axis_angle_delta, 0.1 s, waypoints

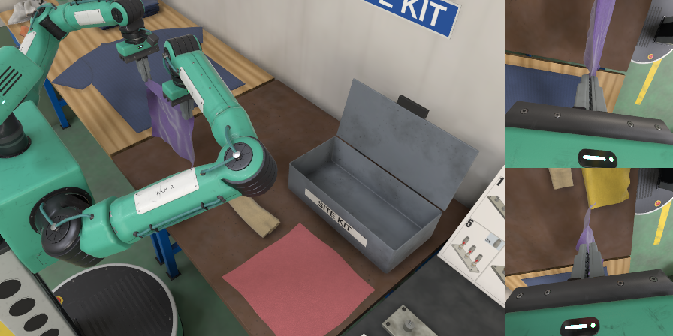R 477 -50 277, -1 14 -99, -100 1 1, 3. L 479 188 278, 1 -10 -99, -100 1 -1, 2. Base. Camera 48 -903 1012, 42 56 -71, 78 -62 -2

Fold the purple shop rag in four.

right position: 3.1 -0.3 -2.1; rotation: 0.37 0.72 -0.58 0.1; gripper: 0.5
left position: 3.1 -0.3 -1.1; rotation: 0.13 0.10 0.99 0.7; gripper: 0.0
base: 0.0 0.0 0.0
